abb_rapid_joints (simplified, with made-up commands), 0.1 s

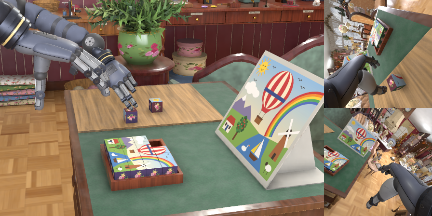R joints 77 60 -39 134 74 -92 47, 443 -195 313, 20 6 -98, 93 32 21, 96, tips 15 -12 123, 21 106 124, 4 106 125, -13 107 122, -28 104 102. L joints 64 100 -83 117 115 -26 -84, 452 413 88, 53 17 -83, -35 94 -3, 67, tips 15 -6 125, 24 -88 125, 7 -88 126, -10 -40 66, -22 -40 59. Torso joints 595. Camera 670 -951 578, -8 93 -35, 100 9 2
T_ROB_R: MoveAbsJ [76.9,59.9,-39.0,134.2,74.5,-91.7,46.9], v10, fine, tool0;
T_ROB_R: g_MoveTo 96.0;
T_ROB_R: Set_thumb [15.0,-12.1,123.1];
T_ROB_R: Set_index [21.1,105.7,124.2];
T_ROB_R: Set_middle [4.0,106.3,125.3];
T_ROB_R: Set_ring [-12.5,106.7,121.6];
T_ROB_R: Set_little [-28.2,104.4,102.2];
T_ROB_L: MoveAbsJ [64.5,99.9,-83.0,116.7,114.5,-26.1,-83.8], v10, fine, tool0;
T_ROB_L: g_MoveTo 66.9;
T_ROB_L: Set_thumb [15.5,-5.9,124.6];
T_ROB_L: Set_index [23.9,-87.7,125.5];
T_ROB_L: Set_middle [6.7,-87.8,125.6];
T_ROB_L: Set_ring [-10.0,-40.1,66.0];
T_ROB_L: Set_little [-21.7,-39.5,59.3];
Set_torso [594.9];

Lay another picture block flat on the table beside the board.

T_ROB_R: MoveAbsJ [76.9,59.8,-39.0,134.2,74.4,-91.8,46.8], v10, fine, tool0;
T_ROB_L: MoveAbsJ [64.7,102.5,-86.3,116.4,118.2,-23.0,-91.7], v200, fine, tool0;
T_ROB_L: g_MoveTo 66.6;
T_ROB_L: Set_thumb [15.5,-6.6,124.5];
T_ROB_L: Set_index [23.9,-87.9,125.5];
T_ROB_L: Set_middle [6.6,-88.0,125.6];
T_ROB_L: Set_ring [-10.1,-40.2,65.7];
T_ROB_L: Set_little [-21.7,-39.7,59.3];
